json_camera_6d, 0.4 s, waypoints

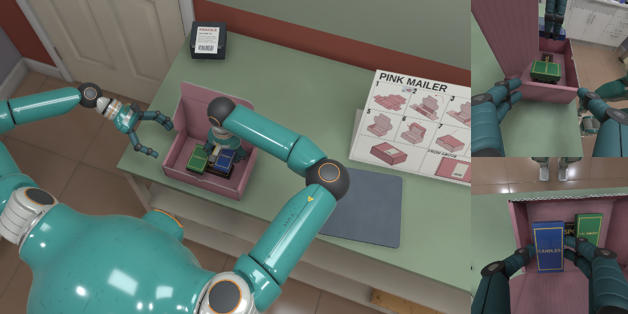R -27 -1 1244, 2 46 89, -94 -30 17, 39, tips 0 -28 145, 12 28 147, -12 28 147. L -221 -53 1287, 80 51 31, -32 80 -50, 88, tips 0 53 145, 12 -52 146, -12 -52 146. Base. Camera 1232, -2 -44 -90
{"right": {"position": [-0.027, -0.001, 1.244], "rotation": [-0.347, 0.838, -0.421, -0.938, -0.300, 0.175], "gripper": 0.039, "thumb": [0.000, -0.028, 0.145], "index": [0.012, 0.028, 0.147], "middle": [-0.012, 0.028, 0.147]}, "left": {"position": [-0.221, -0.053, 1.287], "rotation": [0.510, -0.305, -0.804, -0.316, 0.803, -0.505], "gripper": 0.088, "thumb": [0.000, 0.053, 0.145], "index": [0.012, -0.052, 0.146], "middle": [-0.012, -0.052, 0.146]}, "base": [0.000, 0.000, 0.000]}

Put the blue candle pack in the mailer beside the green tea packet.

{"right": {"position": [-0.036, -0.006, 1.246], "rotation": [-0.345, 0.840, -0.418, -0.938, -0.301, 0.170], "gripper": 0.024, "thumb": [0.000, -0.020, 0.143], "index": [0.012, 0.021, 0.145], "middle": [-0.012, 0.021, 0.145]}, "left": {"position": [-0.221, -0.053, 1.286], "rotation": [0.510, -0.303, -0.805, -0.318, 0.803, -0.504], "gripper": 0.088, "thumb": [0.000, 0.053, 0.145], "index": [0.012, -0.052, 0.146], "middle": [-0.012, -0.052, 0.146]}, "base": [0.000, 0.000, 0.000]}
